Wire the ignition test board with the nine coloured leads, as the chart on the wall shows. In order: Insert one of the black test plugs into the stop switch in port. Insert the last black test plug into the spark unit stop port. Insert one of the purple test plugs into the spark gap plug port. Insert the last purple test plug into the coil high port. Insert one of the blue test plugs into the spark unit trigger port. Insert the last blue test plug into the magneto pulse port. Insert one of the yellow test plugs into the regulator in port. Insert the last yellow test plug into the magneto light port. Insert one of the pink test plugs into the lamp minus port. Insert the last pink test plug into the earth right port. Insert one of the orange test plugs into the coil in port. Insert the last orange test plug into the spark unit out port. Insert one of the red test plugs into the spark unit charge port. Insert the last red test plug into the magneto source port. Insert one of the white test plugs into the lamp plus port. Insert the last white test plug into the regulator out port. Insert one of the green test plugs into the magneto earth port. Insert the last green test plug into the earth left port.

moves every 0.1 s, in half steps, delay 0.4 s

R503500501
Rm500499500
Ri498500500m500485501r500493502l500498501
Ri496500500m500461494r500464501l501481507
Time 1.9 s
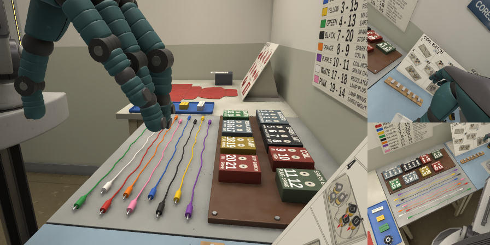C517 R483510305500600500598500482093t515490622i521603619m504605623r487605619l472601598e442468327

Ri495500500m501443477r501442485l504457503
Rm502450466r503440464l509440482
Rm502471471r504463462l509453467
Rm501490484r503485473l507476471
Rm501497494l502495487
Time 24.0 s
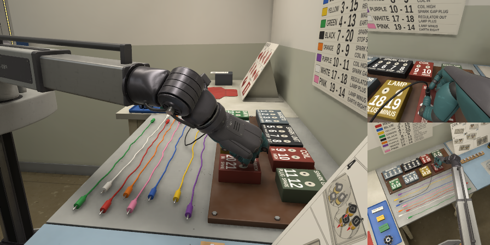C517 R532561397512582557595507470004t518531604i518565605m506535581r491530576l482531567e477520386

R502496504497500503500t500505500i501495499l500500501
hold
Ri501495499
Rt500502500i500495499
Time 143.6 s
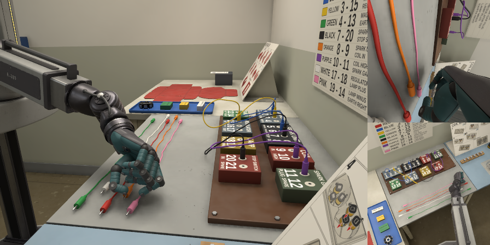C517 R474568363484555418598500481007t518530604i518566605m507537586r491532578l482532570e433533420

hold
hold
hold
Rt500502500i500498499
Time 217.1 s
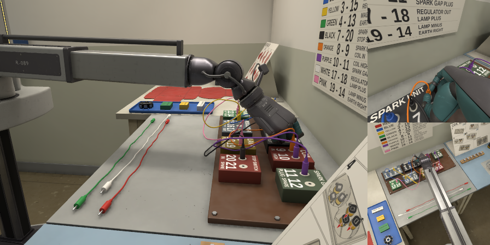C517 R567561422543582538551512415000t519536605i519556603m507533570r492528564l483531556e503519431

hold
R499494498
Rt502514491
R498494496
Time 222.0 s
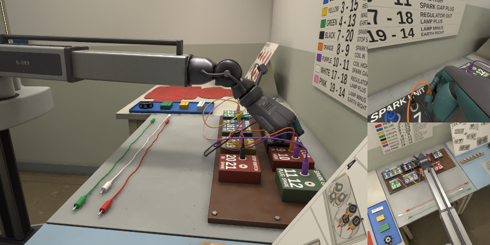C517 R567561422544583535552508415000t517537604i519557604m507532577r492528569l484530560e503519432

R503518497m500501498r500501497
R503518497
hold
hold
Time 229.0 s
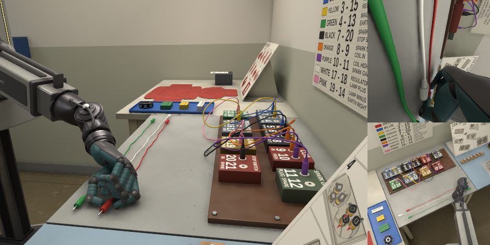C517 R462574363480553418597501477006t517530604i518566605m506536587r492531578l482533570e424538421

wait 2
Rt500502500i501495499
hold
Rt500502500i501495499
R499506498i501495499
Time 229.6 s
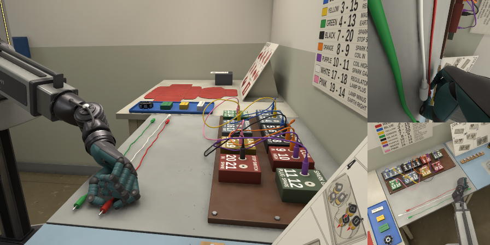C517 R462574363480553418597501477002t517533604i518564605m506536587r492531578l482533570e424538421

Rt500502500
Rt501502500i501495499
R499506498t500498500i500499499
Rt501500499i501497498m500500499r500500499
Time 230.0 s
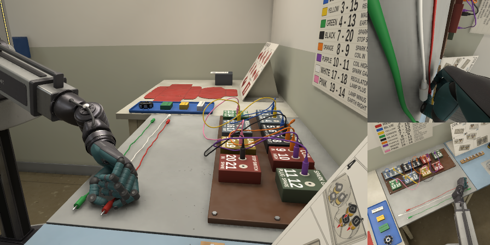C517 R462574363481553418597501477000t517536604i518562605m506536587r492531578l482533570e424538421

Rt501503498i501494497m500499496r500499496l501499497
Rt501505497i501492496m500498496
R500504500m500498496r500499496l502499496
R500498500i501493497m500498496r500499496l502500496
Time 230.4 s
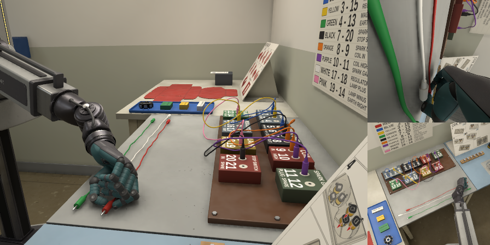C517 R462574363481553418597500477000t517537604i518562605m506536587r492531578l482533570e424538421

R499490498t501505498m500498496r500499496l502500496
R501482497i501496498m500499496r500499496l501499496
R502478499t500503499i500498499m500499496r500499496l500499496
R502476499t500502499i500499500m500499496r500499496
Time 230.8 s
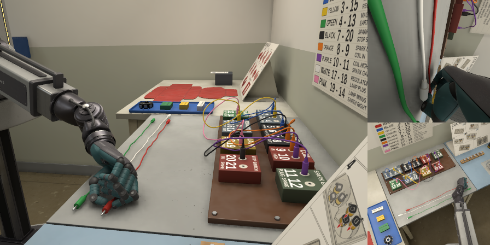C517 R462574363480553418597501477000t518537603i519560604m506534583r492530574l482532566e424538421

R502476499i500498499m500500497r500500497l501500500
R502484499m500501499l500500502
hold
hold
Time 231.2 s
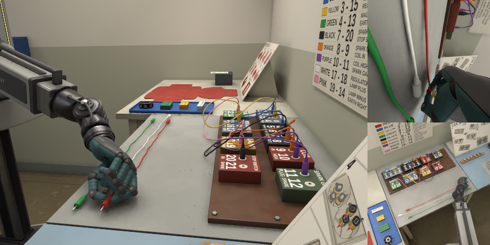C517 R462571363480553418597501477000t518537603i519559604m507533578r492529570l483531561e423536421

hold
B502504500
B507514500
B514527500
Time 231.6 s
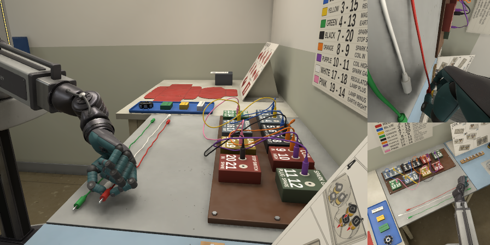C517 R462567363480553418597501477000t518537603i519560604m507533575r492529568l483531561e423533421

B520539500
B523546500
R501500502 B524547500
B523544499
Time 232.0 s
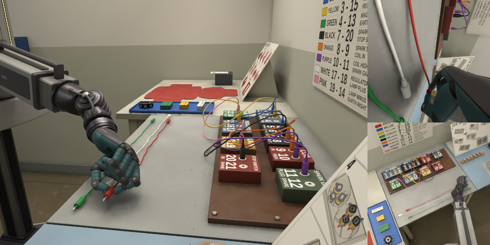C517 R464567366480554418597501477000t518537603i519560604m507533575r492529568l483531561e425533423

B518536499
B512524500
hold
hold
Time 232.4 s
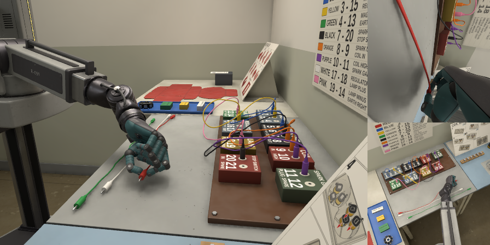C517 R478567384480553418597501477000t518537603i519560604m507533575r492529568l483531561e438533440

hold
hold
hold
hold
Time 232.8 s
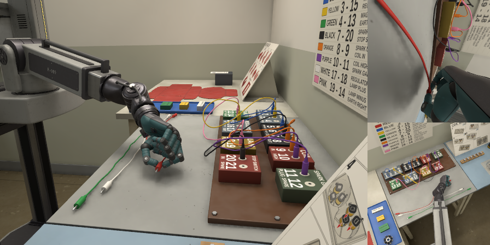C517 R484567391480553418597501477000t518537603i519560604m507533575r492529568l483531561e445533449

hold
R512492508504506494500
R525484515508512488500m500500502r499500500
R536478521510516482500
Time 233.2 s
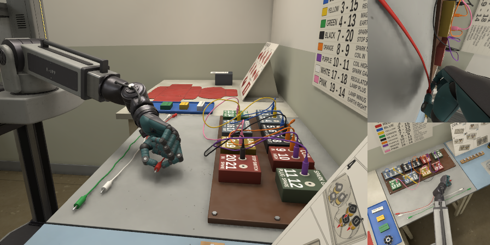C517 R484567391480553418597501477000t518537603i519560604m507533575r492529568l483531561e445533449

R543474527510518478500
R546470529512520477500
R549470530513522476500l501501502
R549472530513522474500t500503499l501500501
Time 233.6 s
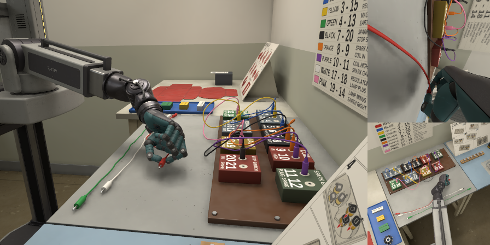C517 R487565393479558421596496471000t518537603i519560604m507533576r492529569l483531561e448531451

R550474532513522474500t501504498i501497498m500500498r500500497l501500500
R550474532513522474500i501496498m500500497l501500498
R549474530513522474500t501505497m500499496r500500496l501500498
R549474530513524474500i500495498m500499496r500500496l501500498
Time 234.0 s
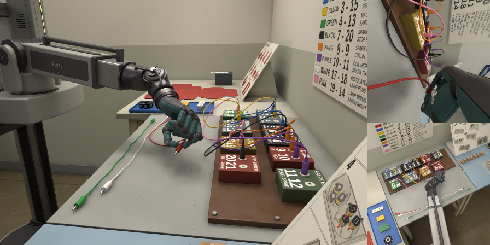C517 R497559400479569431588482456000t518537603i519560604m507533577r491529569l483531562e458525455

R550474532513522474500r500500496l501500498
R549476530514522474500t500506498i501495498m500500497
R551476529514522474500t500506497r500500497
R551476529513522476500
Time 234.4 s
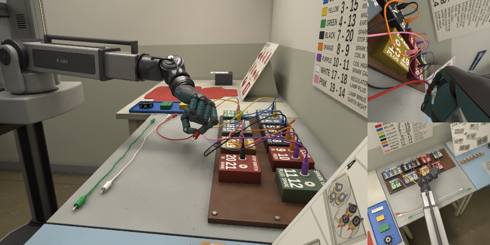C517 R508553408482579441574471439000t518537603i519560604m507533573r492529567l483531559e468520460

R550476532513522476500
R549474530514522474500
R549474530514522474500
R551476529514522474500
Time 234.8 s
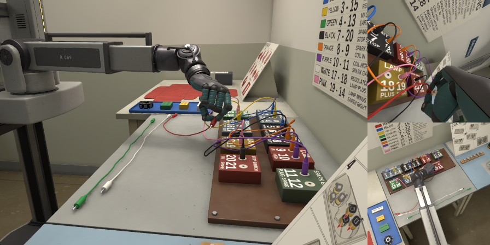C517 R519548416490587453556466425000t517537603i519559604m507532570r492529564l483531557e480514465

R552478531513522474500
R550484532513524474500
R550490532514522474500
R551496529514522474500
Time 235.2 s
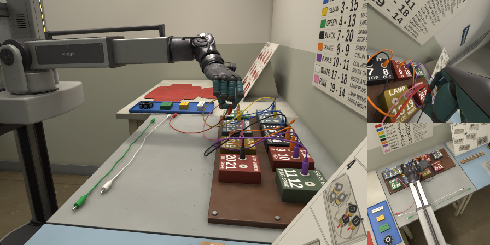C517 R530543423500593463535466413000t517537603i519559604m507532570r492529564l483531557e490508470

R551498529515522475500
R550500532515522475500
R550500532513522474500
R550500532514522474500
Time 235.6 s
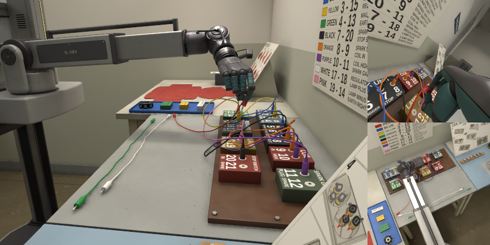C517 R541540431514595472513470405000t517537603i519559604m507532570r492529564l483531557e501503475

R550500532514522474500t501505498i501494497
R550502532514524474500
R547510531513522476500
R547526531513520476500
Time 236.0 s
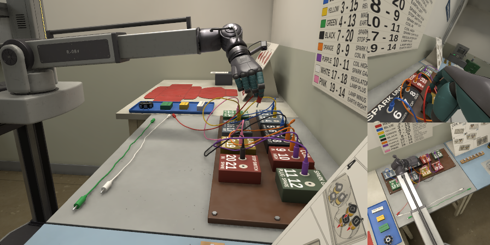C517 R552540439528594478492480402000t517537603i519559604m507532570r492529564l483531557e511502479

R546540529513520476500
R537548523511518480500
R525552517507512486500
R513548509504506494500i501495497
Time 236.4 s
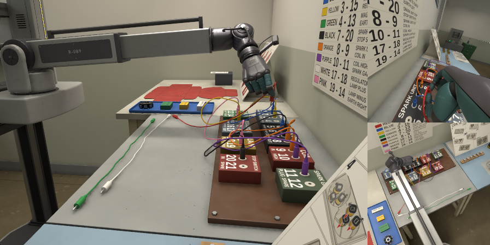C517 R564541446542589482472494404000t517537604i519559604m507532570r492529564l483531557e521502484

R503540501t501503499i501497498m500500501r500501499l501500501
R499524498502500499500i500497498m500500504r499501501l501500503
Rt500502499m500501505r499501503l501500505
Rm500501505r499500503
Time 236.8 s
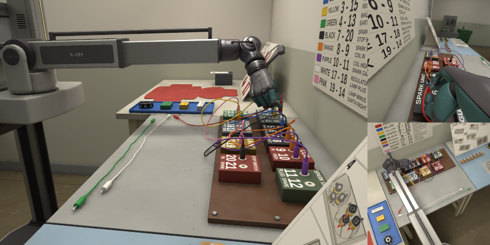C517 R571552451551584482461504408000t517537604i519559604m507532570r492529564l483531557e528510488

Rm500501504r500500502l500501504
hold
hold
R501502497503500497500
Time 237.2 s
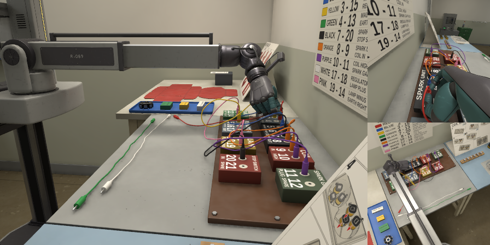C517 R571556452552584483461505408000t517537604i519559604m507533574r492530567l483530560e528515488

R500502496504500494500
R500504496504500494500
R501504497505500496500
R499506498
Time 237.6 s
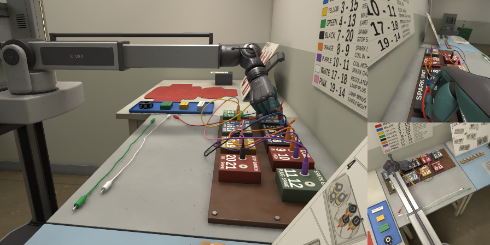C517 R571556452552584483461506408000t517537604i519559604m507533577r492530569l482531562e528515488

R499510498502500499500
R499512498
R501512497
hold
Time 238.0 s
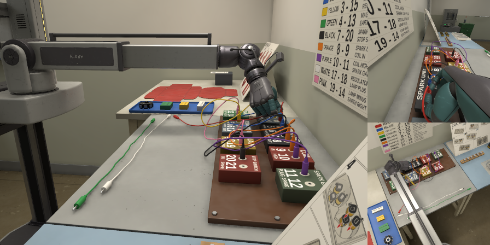C517 R572557451555582486461510408000t517537604i519559604m507533577r492530569l482531562e527515487

R500502500
R500502500
hold
Rt501504498i501496498m500500501r499500500l501500502
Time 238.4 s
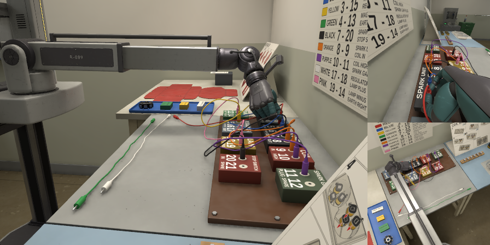C517 R571559451555582486461511409000t517537604i519559604m507533577r492530569l482531562e527517487

R499502498497500499500t501508496i501493496l501500501
R499502498495500498500t502512493i503489493m500500499r500500498l501500500
Ri502488493m500499496r500499496l501500497
R499500498497500499500t502514492i501487491l501500497
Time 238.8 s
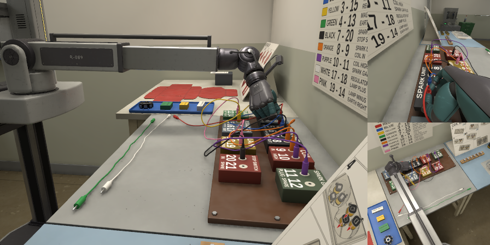C517 R571559451555582486461511409000t517537604i519559604m507533577r492530569l482531562e527517487

R498504496t502516491i496488492m500499496r500500496l501500497
R501508497t503519489i497486490m500500497r500500496l501500498
R502514499t504521486i503483488m500500497
R502516499t504522485i504483487r500500497l501500499
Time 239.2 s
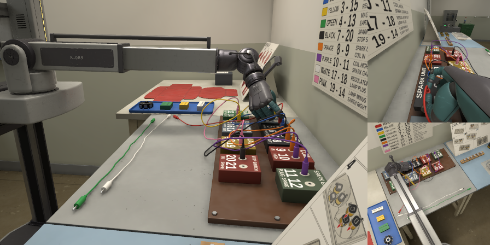C517 R571559451556581484461509408000t517537603i526556603m507533575r492529568l483531560e526518488

R503516497
Rm500500499
hold
hold
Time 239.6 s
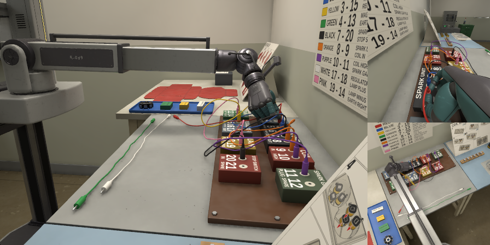C517 R571559451556581483461508408000t517537604i520557602m507532571r492529565l483531557e526519488

R503498497t502518489i503486492
R501486497t502515491i502489494
R501486497t501513493i502490495
R499492498t501508495i501494497m500500499
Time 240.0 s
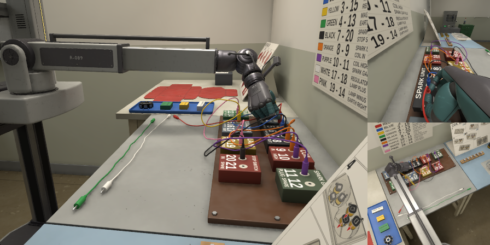C517 R571559451556581483461508408000t518537604i520557602m507532570r492529564l483531557e526519488

Rt501505497i501497498
Ri501497499m500500501l501500501
Rt501504498m500500503r499501500l501500503
R500500500504500498500m500501505r499501502l501500504
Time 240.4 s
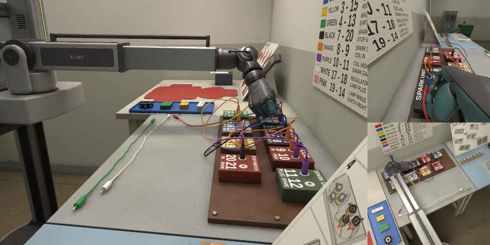C517 R571557451556581483461508408000t517538604i519557603m507532570r492529564l483531557e526517488

R501500502506500499500i500497498
R501500502508500498500m500501504r500500502l501500503
R501500502508500498500l501500503
R500502500r500500501
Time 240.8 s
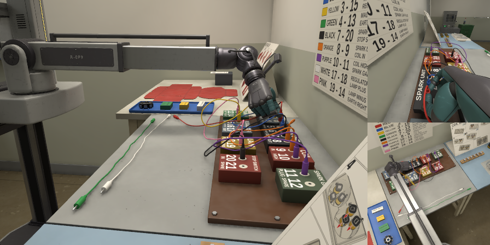C517 R571557451556581484461508408000t517537605i520558604m507532571r492529565l483531558e526517488

R501504497m500500501
R501508497m500500501
R500510500t500504498l500501502
hold
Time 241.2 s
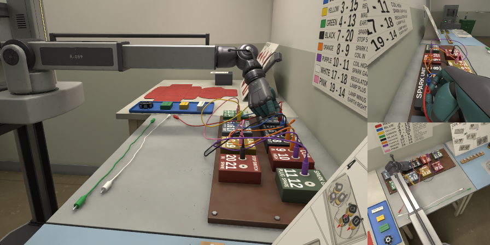C517 R571557452557581488461514409000t517537605i519558604m507533576r492529568l483531561e525515486

R499502498
hold
hold
hold
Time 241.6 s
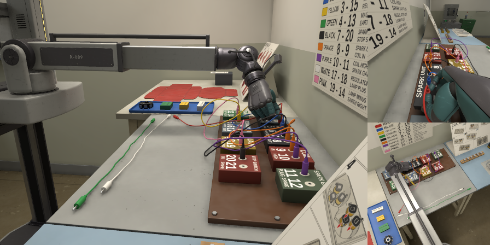C517 R571559452557581488461514409000t517537604i519558604m507533577r492530569l483531562e525516486

hold
hold
hold
hold
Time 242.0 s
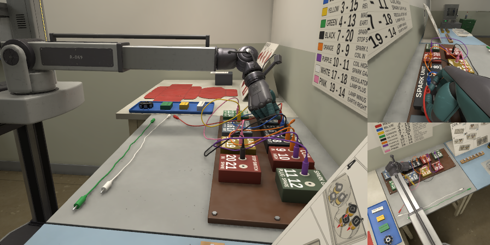C517 R571559452557581488461514409000t517537604i519558604m507533577r492530569l482531563e525517486

hold
hold
hold
hold
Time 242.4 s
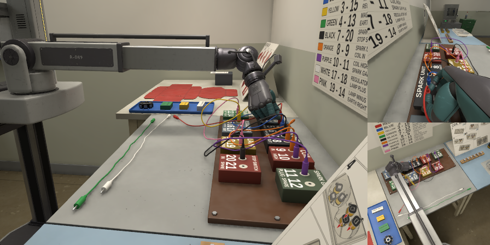C517 R571559452557581488461514409000t517537604i519558604m507533577r492530569l482531563e525517486

hold
hold
hold
hold
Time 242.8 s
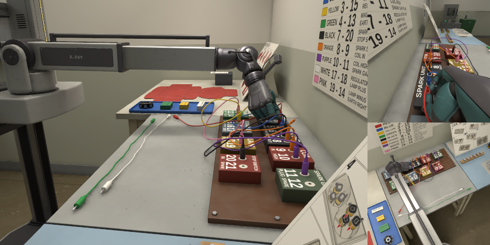C517 R571559452557581488461514409000t517537604i519558604m507533577r492530569l482531563e525517486

hold
hold
hold
hold
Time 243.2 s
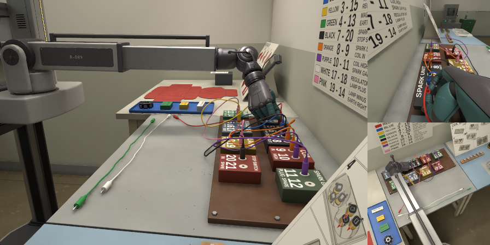C517 R571559452557581488461514409000t517537604i519558604m507533577r492530569l482531563e525517486

hold
hold
hold
hold
